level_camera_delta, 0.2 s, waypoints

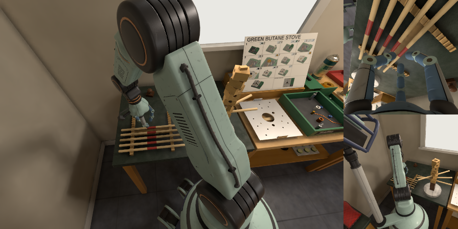R -126 596 433, 19 98 -5, -21 9 97, 25, tips 0 -20 146, 18 11 147, -18 10 147. Base. Head -52 51. Camera 682, 0 78 63, 100 0 0

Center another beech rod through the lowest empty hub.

R467524507507509502500t500500500i500500500m500500500 B500500500
